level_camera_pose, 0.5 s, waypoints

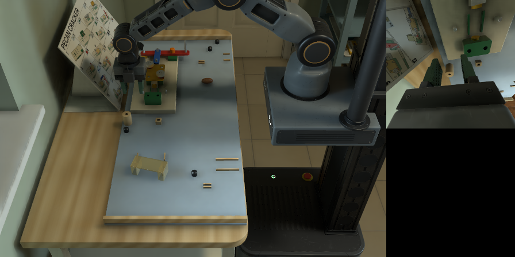R -215 927 1145, 1 100 0, 100 -1 -2, 42. Base. Camera 1025, -2 70 72, 100 2 0
R446732536501600500600499498042 B500500500

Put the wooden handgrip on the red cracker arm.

R441737517500600500600500499042
